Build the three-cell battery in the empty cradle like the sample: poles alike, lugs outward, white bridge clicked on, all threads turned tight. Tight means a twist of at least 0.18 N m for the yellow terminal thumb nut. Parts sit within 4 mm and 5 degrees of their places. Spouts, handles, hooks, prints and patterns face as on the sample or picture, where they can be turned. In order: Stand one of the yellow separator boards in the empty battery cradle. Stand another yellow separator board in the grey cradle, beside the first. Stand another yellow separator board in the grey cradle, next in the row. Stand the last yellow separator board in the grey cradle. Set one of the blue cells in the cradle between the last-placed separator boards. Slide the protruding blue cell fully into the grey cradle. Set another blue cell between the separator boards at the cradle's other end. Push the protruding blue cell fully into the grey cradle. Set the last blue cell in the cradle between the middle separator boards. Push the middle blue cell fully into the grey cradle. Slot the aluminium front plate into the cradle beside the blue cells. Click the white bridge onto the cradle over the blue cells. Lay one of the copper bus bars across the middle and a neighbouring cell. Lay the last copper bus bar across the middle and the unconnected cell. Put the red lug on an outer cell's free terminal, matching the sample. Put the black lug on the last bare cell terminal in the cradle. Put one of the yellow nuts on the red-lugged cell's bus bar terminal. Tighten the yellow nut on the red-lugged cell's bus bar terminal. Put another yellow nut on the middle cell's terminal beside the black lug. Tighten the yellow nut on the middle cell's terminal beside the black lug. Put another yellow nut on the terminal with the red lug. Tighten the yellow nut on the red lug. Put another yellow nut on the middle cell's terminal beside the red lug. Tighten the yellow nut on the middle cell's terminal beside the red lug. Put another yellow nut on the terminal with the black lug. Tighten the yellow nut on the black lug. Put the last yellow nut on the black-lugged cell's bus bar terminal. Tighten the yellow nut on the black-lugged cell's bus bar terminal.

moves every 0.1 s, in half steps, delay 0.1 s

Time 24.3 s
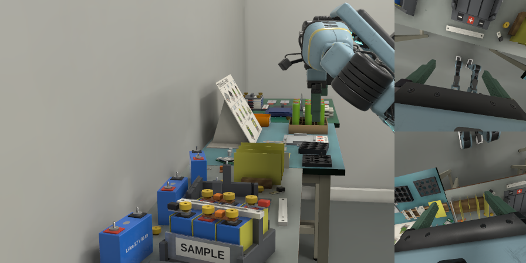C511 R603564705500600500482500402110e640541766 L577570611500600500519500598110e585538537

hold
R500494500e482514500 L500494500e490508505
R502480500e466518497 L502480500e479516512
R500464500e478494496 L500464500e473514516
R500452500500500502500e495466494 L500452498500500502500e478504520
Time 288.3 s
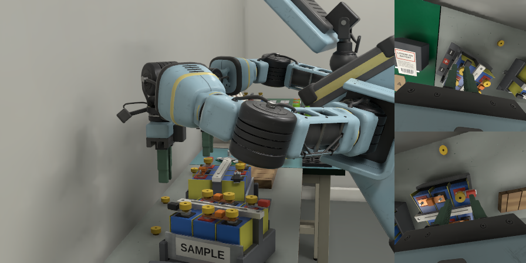C511 R505600644500600501510500600042e562544697 L481590536500600500520500598016e526553475

R500500500500396500500
R500500500500396500500e500506502
R500500500500394500500
R500500500500394500500
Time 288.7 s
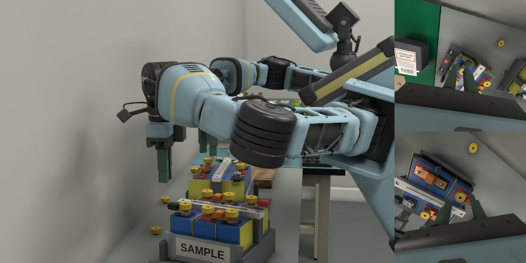C511 R505600644500600501437499578042e561546698 L481590536500600500520500598016e526553475

R500500500500398500500
R500500500500422500500
R500500502500450500500
R499494512500472500500
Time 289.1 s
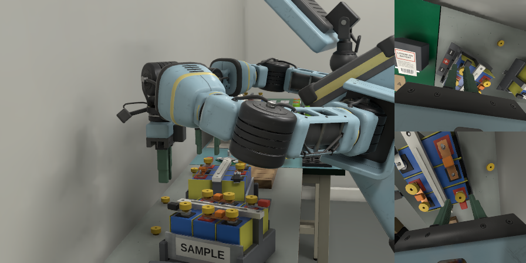C511 R505600644499600501403499524042e561549698 L481590536500600500520500598016e526553475

R496488524500482500500
R494484545500482500500
R491486561500476500500
R491496575500470500500e523498530
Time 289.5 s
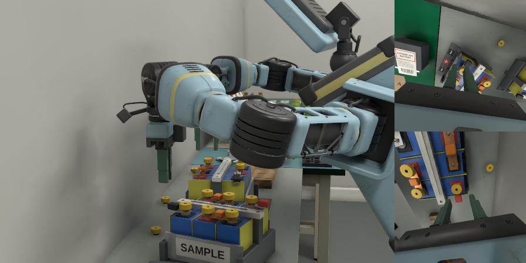C511 R505598651499600500400499508042e563548701 L481590536500600500520500598016e526553475

R489512583502466500500e527504534
R490526585502466500500
R488534587502466500500
R488538587502464500500
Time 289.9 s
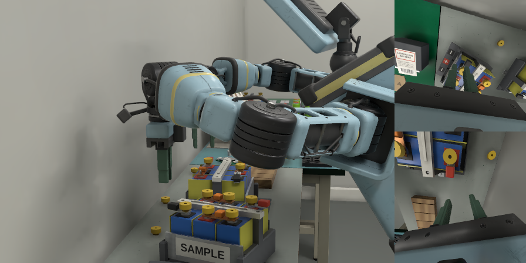C511 R502601669499600501401500483042e568550708 L481590536500600500520500598016e526553475

R488538587502464500500
R490538585500464502500
R490538587500464502500
R490538587502464502500
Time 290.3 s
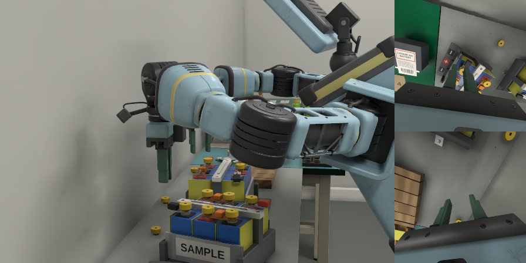C511 R500609687499600501409499458042e573555713 L481590536500600500520500598016e526553475

R488538585502464502500
R488538585502464500500
R488538585502464500500
R488538587502464502500
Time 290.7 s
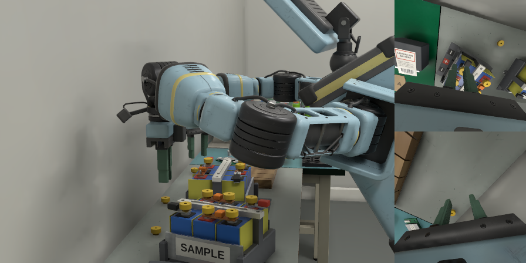C511 R497617706498600502424500436042e575560716 L481590536500600500520500598016e526553475

R488536585500466502500
R489534577500468502500
R490528563502472502500
R494520545502480502500
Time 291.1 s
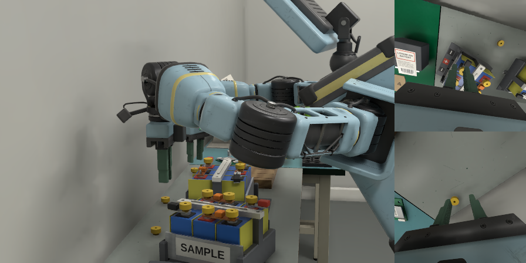C511 R495625724497600501441499419042e574564715 L481590536500600500520500598016e526553475

R495512529502488502500
R497506514
R498502504500498500500
R500500502
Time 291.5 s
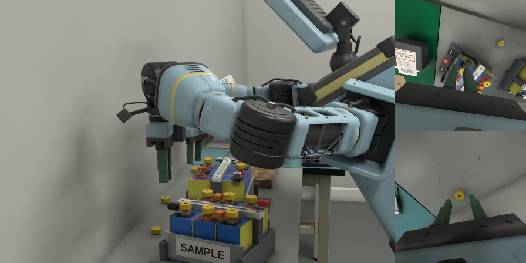C511 R494627729496600502448500415042e572566713 L481590536500600500520500598016e526553475

hold
hold
R500504500500504500500
R500510500500508500500
R502518500502514500500
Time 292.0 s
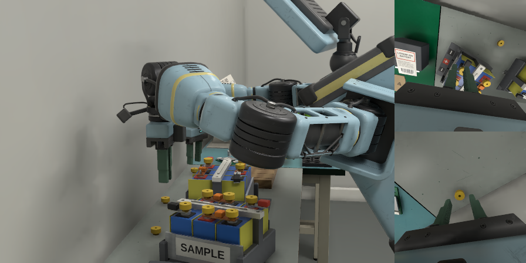C511 R494628729496600502447499415042e572566713 L481590536500600500520500598016e526553475

R502524500502516498500
R502524500500510498500
R500522500500504500500
R500514500
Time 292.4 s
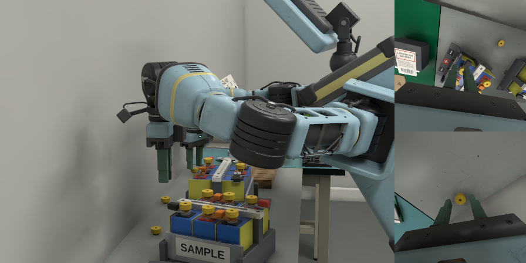C511 R495633729497600503440501420042e572569712 L481590536500600500520500598016e526553475

hold
hold
R500498500500500500460
R500500500500500500460
R500500500500500500460
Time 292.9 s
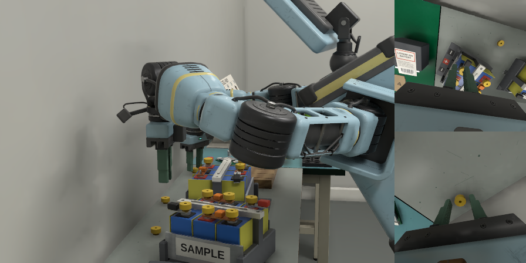C511 R495634729497600503439501420041e572569712 L481590536500600500520500598016e526553475

hold
hold
hold
R501492486500496500500
R501484470500490500500
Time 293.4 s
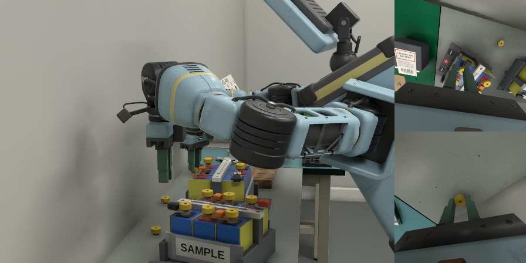C511 R495634729497600503439501420025e572569712 L481590536500600500520500598016e526553475

R503470447500482500500
R506460431498476500500e518470516
R506448415498472500500
R510446407500470498500
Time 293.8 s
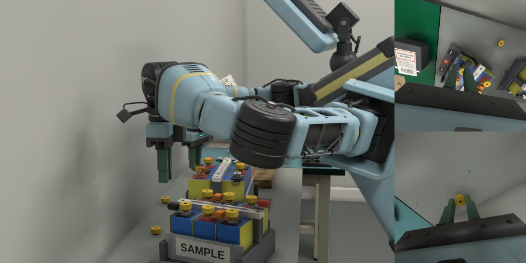C511 R495628719496600503450500414025e574566715 L481590536500600500520500598016e526553475

R507446401500468498500
R507446403500468500500
R507444403498468500500
R507444405498468498500
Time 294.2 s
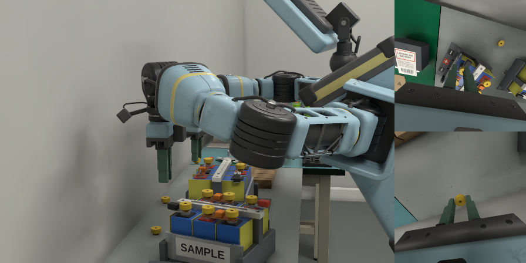C511 R497616698496600502471501404025e575559715 L481590536500600500520500598016e526553475

R505446403500468498500
R507446403500468500500
R507446403500468500500
R507450403500468500500
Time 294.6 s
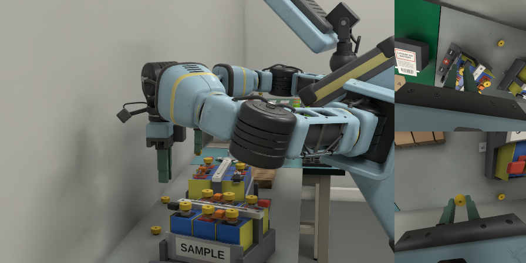C511 R498605677496600501494501400025e571554711 L481590536500600500520500598016e526553475

R507458399500466500500
R507470395498466500500e468478455
R508482393500464498500e465484449
R509494395500464500500e465492447
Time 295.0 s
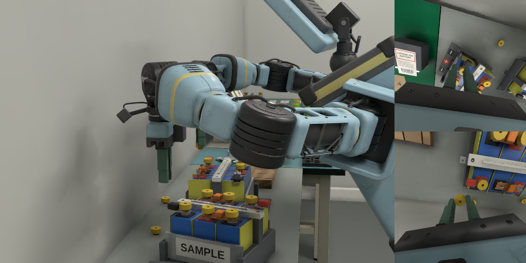C511 R500595656496600500519501402025e564549702 L481590536500600500520500598016e526553475

R507512403500468500500e467506451
R507522417498472500500e470508455
R505524441498482500500
R501520468500490500500
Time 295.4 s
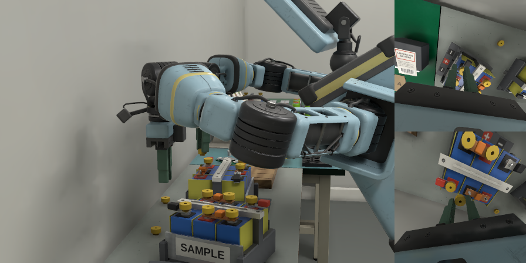C511 R502597635496600499542501409025e557549691 L481590536500600500520500598016e526553475

R501512486500494500500
hold
R500502500
R500500500
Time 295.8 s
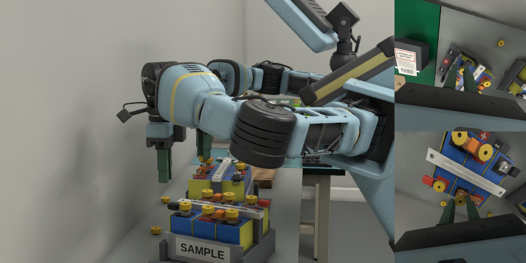C511 R502600630496600499547501412025e556550689 L481590536500600500520500598016e526553475

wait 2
R502506498
R504512498
R502516498
R500516500
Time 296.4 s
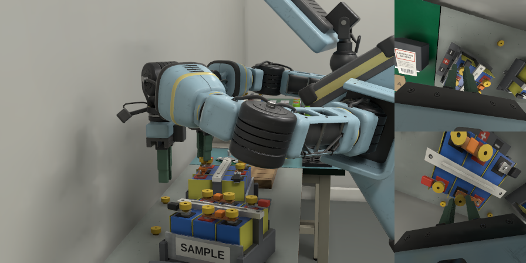C511 R502601630496600499547501412025e556551689 L481590536500600500520500598016e526553475

R500514500
R500512500
hold
R500504500
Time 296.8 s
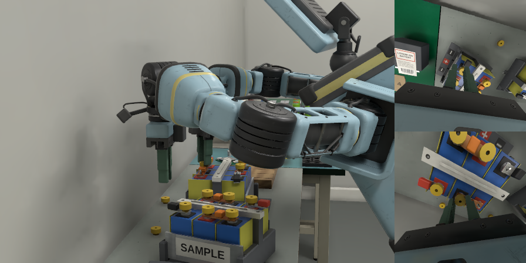C511 R503604630496600499547501412025e556552689 L481590536500600500520500598016e526553475

hold
hold
R500504500500500498500
R500504500502500496500
R498504500502500496500
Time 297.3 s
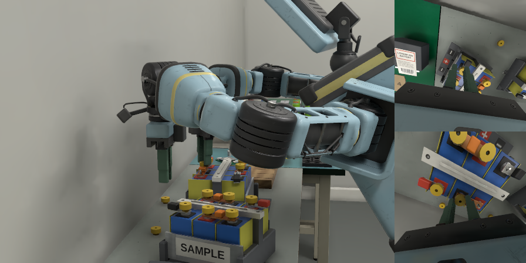C511 R503604630497600499547500412025e556552689 L481590536500600500520500598016e526553475

R498504500502500496500
hold
R498504500500498498500
hold
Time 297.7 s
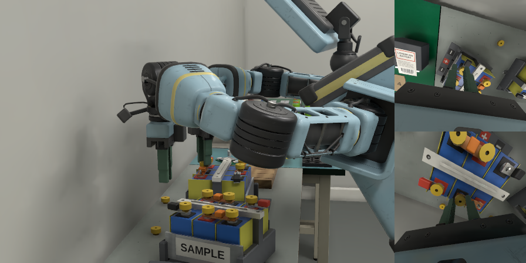C511 R503604630499600500547501412025e555552688 L481590536500600500520500598016e526553475

hold
R498504500500516500500
R498504500500536500500
R498504500500568498500
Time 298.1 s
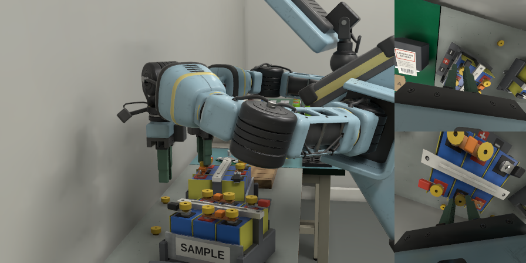C511 R503604630499600500541501409025e555552688 L481590536500600500520500598016e526553475

R498504500500596500500
R498504500500610500500
R498504500500612500500e502488500
R498504500500614500500
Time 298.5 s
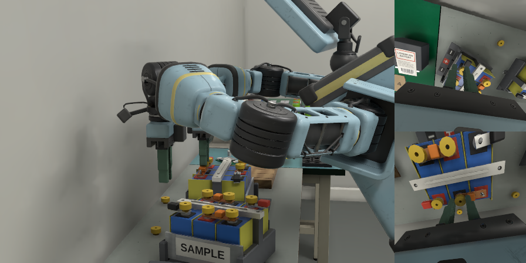C511 R503604630500600500473500404025e555551687 L481590536500600500520500598016e526553475

R498504500500614500500
R498504500500612500500
R498504500500612500500
R500504500500614500500
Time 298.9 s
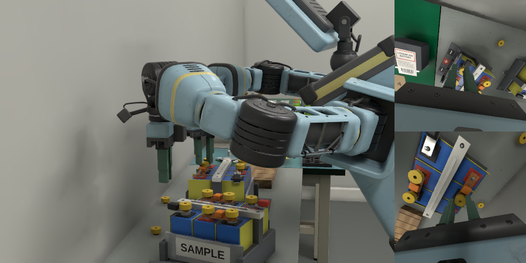C511 R502604630500600500411500455025e555549687 L481590536500600500520500598016e526553475

R500504502500614500500
R500504502500612500500e502486498
R500504502500612500500
R500504500500612500500
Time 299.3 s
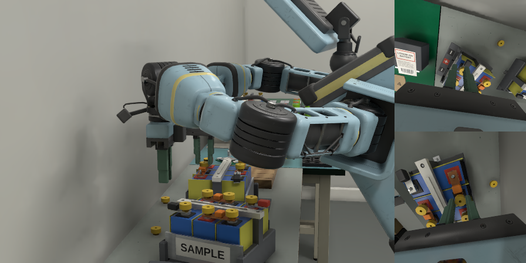C511 R502604630500600500406500535025e555547687 L481590536500600500520500598016e526553475

R500504500500612500500
R500504500500612498500
R500504500500612498500
R502504500502612500500
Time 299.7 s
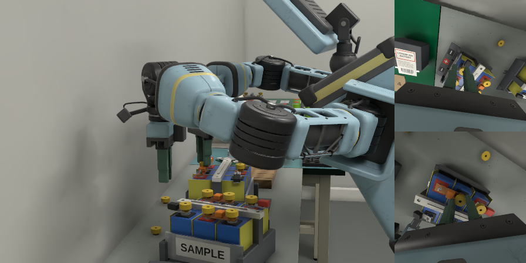C511 R502604630500600500462500593025e556545687 L481590536500600500520500598016e526554475

R502504500500612500500e502482496
R502504500500612498500
R502504500500612498500
R502504500500612498500
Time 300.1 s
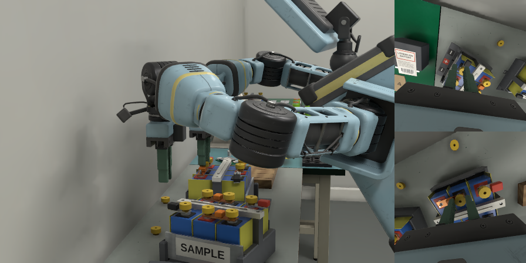C511 R502604630499600500543500590025e556542686 L481590536500600500520500598016e526553475

R502504500500612498500
R502504500500612498500
R502504500500608498500e501480490
R502504498500582498500
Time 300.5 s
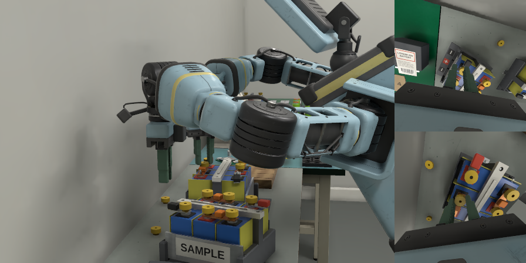C511 R502604630499600500595501530025e556539685 L481590536500600500520500598016e526553475

R502504498500548500500
R500504500500510500500
R500504500500474498510
R500504500500436500507
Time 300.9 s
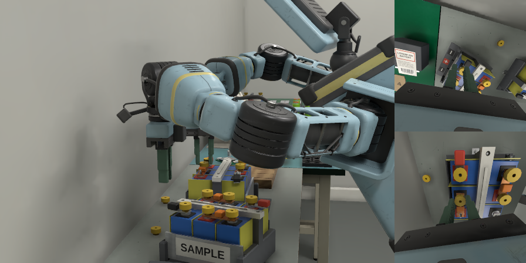C511 R502604630499600500600501504025e557536684 L481590536500600500520500598016e526553475

R500504500500410500500
R500500500500398500500
R500498498500396500500
R500500498500396500500
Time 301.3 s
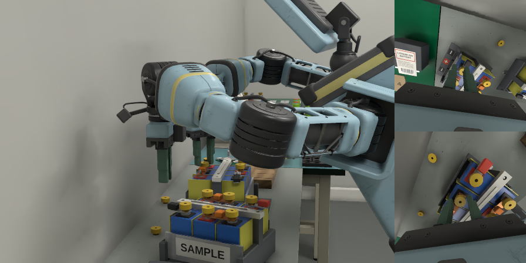C511 R502604630500600500577500564032e556540685 L481590536500600500520500598016e526553475

R500500500500396502500
R500500502500396500500e500508504
R500500500500396500500
R500498498500398500500
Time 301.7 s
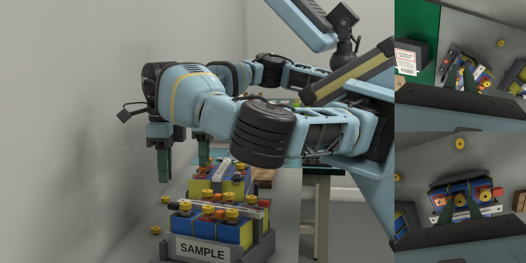C511 R502605630500600500510500599032e556543686 L481590536500600500520500598016e526553475

R500500500500398500500
R500500502500396500500
R500500500498396500500
R500500500500398500500e500506502
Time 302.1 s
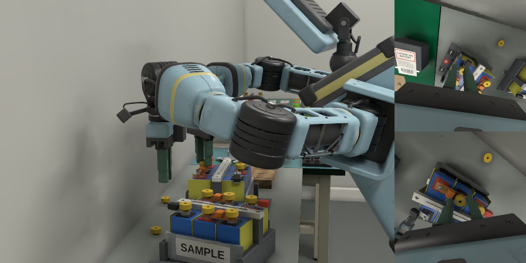C511 R502604630500600500439500579032e555546687 L481590536500600500520500598016e526553475

R500500500500396500500
R500500500500396500500
R500500500500396500500
R500502500500396500500
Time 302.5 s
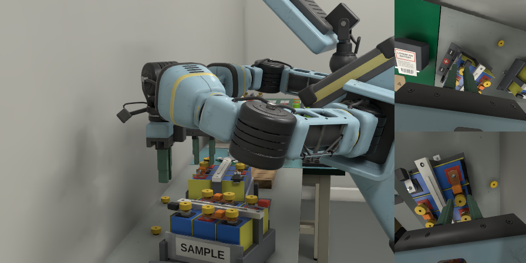C511 R502604630500600501401500515032e555548687 L481590536500600500520500598016e526554475

R500500500498396500500e500504502
R500500500500398500500
R500500500500398500500
R500502500500396500500
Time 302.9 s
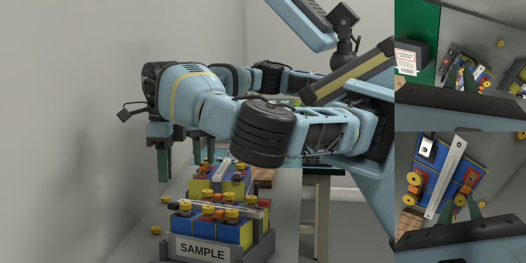C511 R502604630500600500419500442032e555549687 L481590536500600500520500598016e526553475

R498500500500400500500
R500500500500424500500
R500500500500454500468
R500500500500492500500
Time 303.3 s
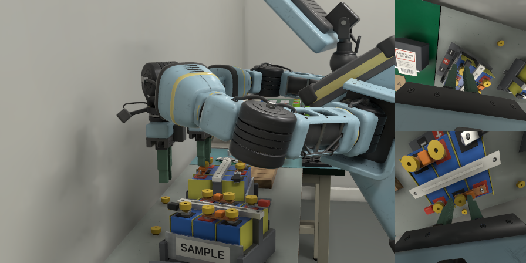C511 R502604630500600500469500405032e555551687 L481590536500600500520500598016e526553475

R500500500500526500500
R500500500500566500500
R500500500500596500500e502486500
R500500500500610500500
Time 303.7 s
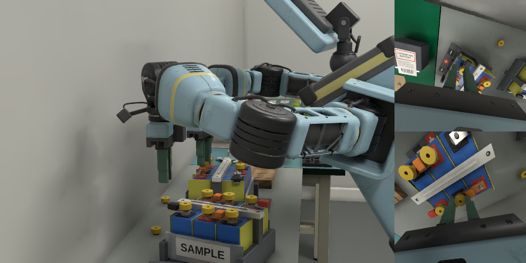C511 R502604630500600500442500418024e555551687 L481590536500600500520500598016e526553475

R500500500500612500500
R500500500500612500500
R500500500500612500500
R500500500500612500500
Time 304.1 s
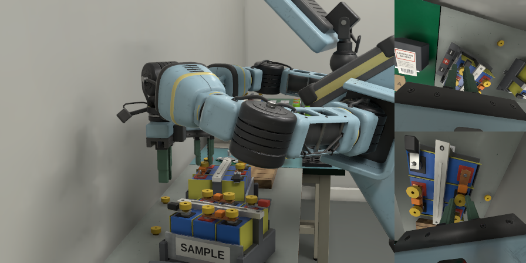C511 R502604630500600500401500487024e555549687 L481590536500600500520500598016e526553475

R500500500500612500500e502486498
R500500498500612500500
R500500498500612500500
R500500500500614500500
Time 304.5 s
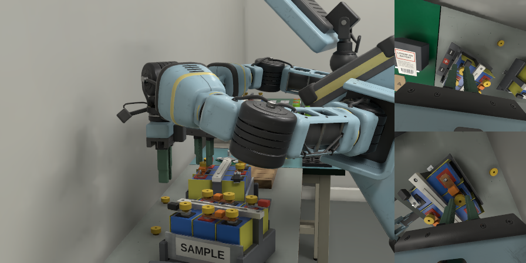C511 R502604630500600500423499564024e555547687 L481590536500600500520500598016e526553475

R500500500500614500500
R500500500500612500500e502484496
R500500500500612500500
R500500500500612500500
